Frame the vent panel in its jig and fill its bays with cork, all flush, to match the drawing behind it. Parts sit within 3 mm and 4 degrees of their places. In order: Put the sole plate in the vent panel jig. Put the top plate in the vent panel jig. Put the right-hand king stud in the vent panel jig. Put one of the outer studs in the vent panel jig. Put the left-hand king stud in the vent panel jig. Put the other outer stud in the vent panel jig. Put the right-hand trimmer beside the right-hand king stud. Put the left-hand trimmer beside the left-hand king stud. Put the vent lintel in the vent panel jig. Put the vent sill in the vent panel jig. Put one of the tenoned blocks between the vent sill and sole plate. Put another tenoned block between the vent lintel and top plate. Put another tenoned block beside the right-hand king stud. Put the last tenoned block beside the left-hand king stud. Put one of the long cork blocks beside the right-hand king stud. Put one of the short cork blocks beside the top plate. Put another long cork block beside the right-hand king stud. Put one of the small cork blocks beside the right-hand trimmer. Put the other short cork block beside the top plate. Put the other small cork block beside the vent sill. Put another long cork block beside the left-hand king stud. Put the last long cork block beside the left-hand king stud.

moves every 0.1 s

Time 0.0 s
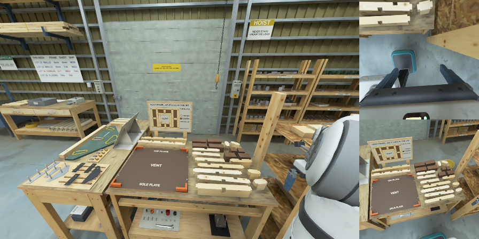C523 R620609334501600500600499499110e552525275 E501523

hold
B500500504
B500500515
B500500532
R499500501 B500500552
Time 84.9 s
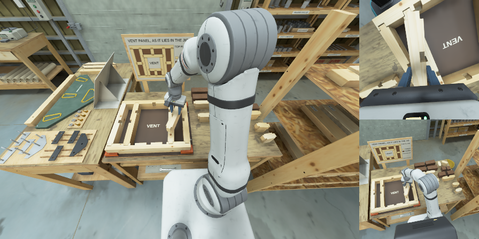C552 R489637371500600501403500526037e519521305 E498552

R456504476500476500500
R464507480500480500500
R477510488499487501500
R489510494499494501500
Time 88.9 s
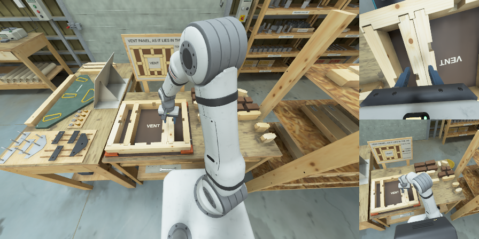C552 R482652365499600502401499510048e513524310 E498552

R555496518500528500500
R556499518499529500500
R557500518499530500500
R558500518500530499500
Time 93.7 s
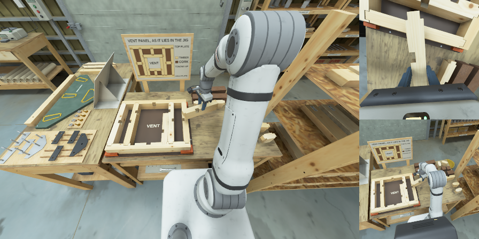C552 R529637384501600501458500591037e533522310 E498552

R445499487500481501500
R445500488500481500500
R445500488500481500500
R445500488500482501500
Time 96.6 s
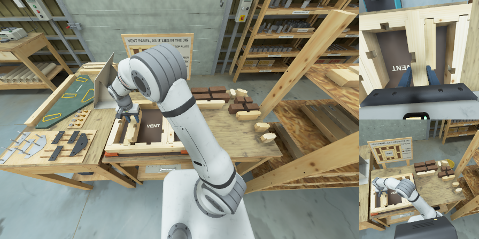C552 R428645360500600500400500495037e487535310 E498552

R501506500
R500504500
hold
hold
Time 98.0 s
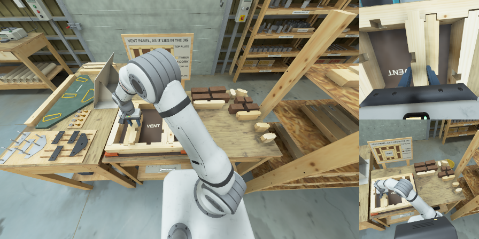C552 R428654360499600500400499495037e484538312 E498552

R500511500
R500510500500500500511
hold
hold
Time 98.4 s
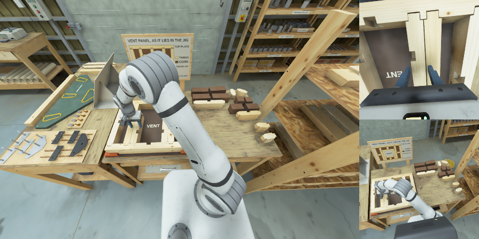C552 R428658360499600500400499495048e483540313 E498552

hold
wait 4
R502493501
R506486503500502500500
R520482510500507500500
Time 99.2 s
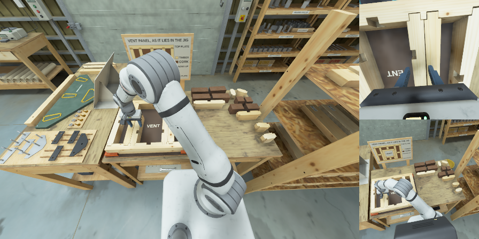C552 R429655361499600501400499496048e484539313 E498552

R535484517500513500500
R546489524500517500500
R550495526500519500500
R552499526500519499500
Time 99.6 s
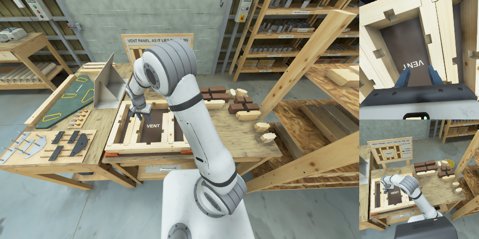C552 R445651369498600501402498517048e494534315 E498552

R552500526500519499500
R552500526500519499500
R551500527500519500500
R552500526500519500500
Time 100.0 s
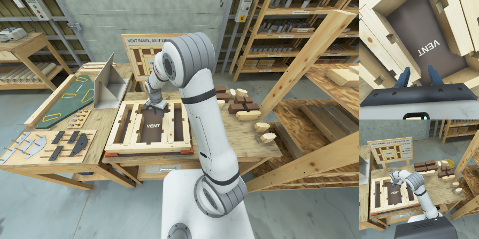C552 R466651380499600501410499543048e504532320 E498552

R552500526500519500500
R552499526500519499500
R551500527500519499500
R551500527500519499500
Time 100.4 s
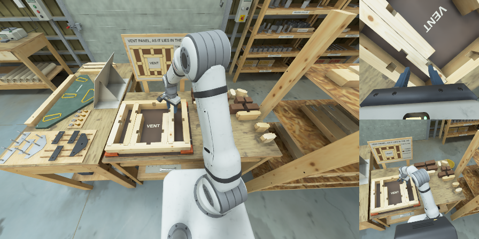C552 R487651391499600500425499566048e513533325 E498552

R552500526500519499500
R552499526500519499500
R552500526500519500500
R551500527501519500500
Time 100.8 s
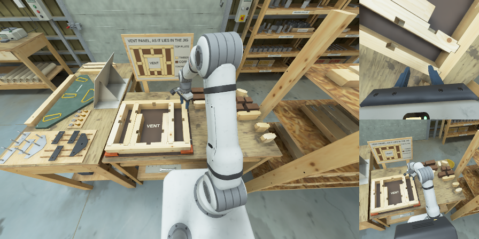C552 R508651402499600500445499583048e523535330 E498552

R552500527500519499500
R551500526500519499500
R552500526500519499500
R551501526501519500500
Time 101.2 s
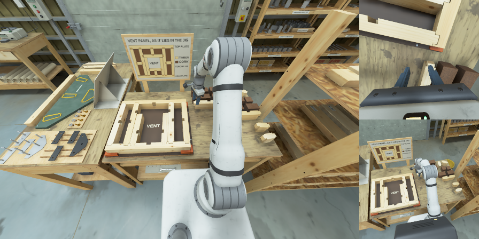C552 R529651413500600500469500595048e532540337 E498552

R550503526501519500500
R543509522500516500500
R534513518500513499500
R520515510500508499500
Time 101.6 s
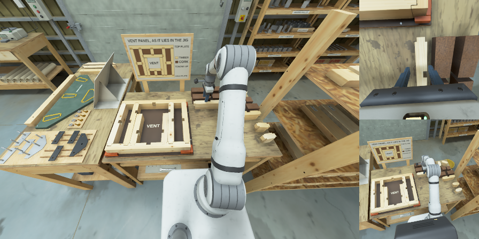C552 R546654423500600500492500600048e541547343 E498552

R509513504
R502507501
hold
R500500500
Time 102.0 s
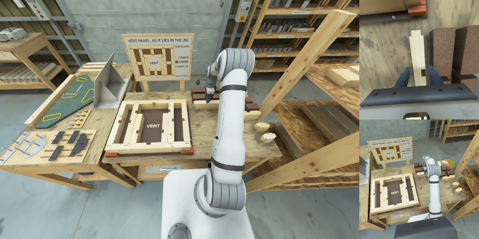C552 R549657424500600501495499600048e542549346 E498552

hold
hold
R500507500
R500514500500501500500
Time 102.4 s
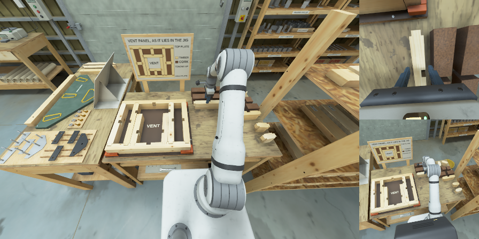C552 R549659424500600501495499600048e542550346 E498552

R500520500
R500520500
R500519499
R500516499
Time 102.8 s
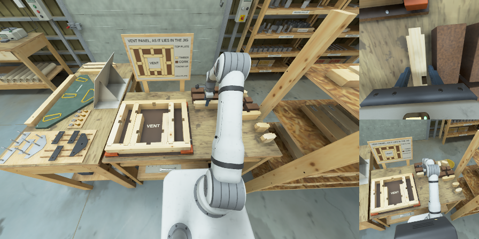C552 R549667424500600500495500600048e542553349 E498552

R500510500
hold
R500500500
R500500499500500500478
hold
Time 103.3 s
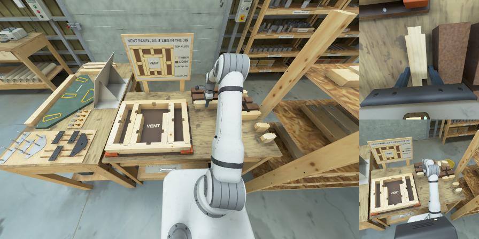C552 R549669424500600501495500600048e542555350 E498552

hold
R500499500
hold
hold
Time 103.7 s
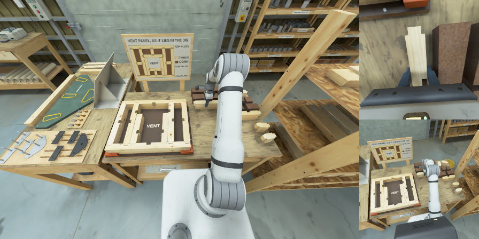C552 R549669424500600500496500600037e542555350 E498552

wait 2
R500492500
R500482500
R500465500
R499451499
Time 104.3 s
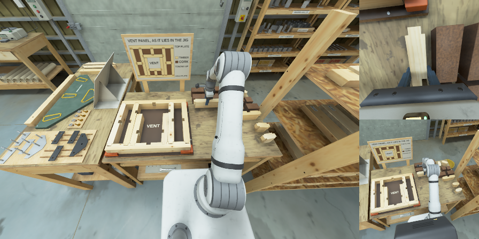C552 R549662424500600500495500600037e542551347 E498552

R492445498
R482449495
R466464491
R453479487
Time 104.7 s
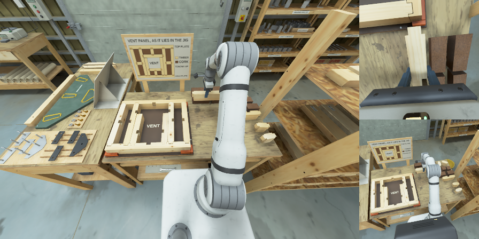C552 R544644423500600501496499600037e538542339 E498552

R444491485
R442497485
R443499485
R443499484
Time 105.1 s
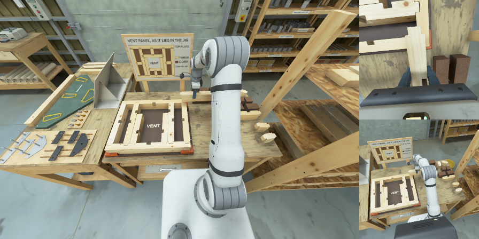C552 R519641416500600501496499600037e528538335 E498552

R443499484
R443499485
R443499485
R443499485
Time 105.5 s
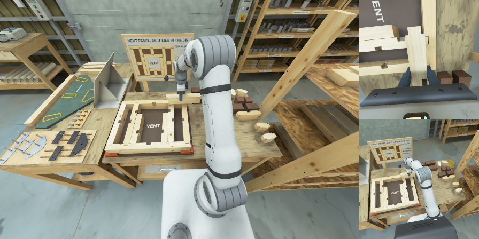C552 R499641410500600501496499600037e518537331 E498552

R443499484
R443499484
R443499485
R443499485
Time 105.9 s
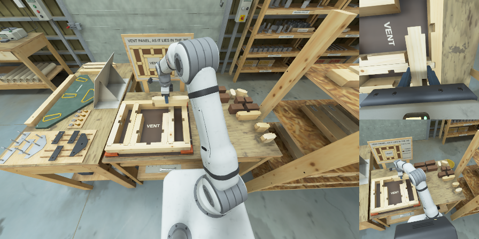C552 R473641403500600500496500600037e507538329 E498552

R443500485
R445501485
R451503486
R459506488
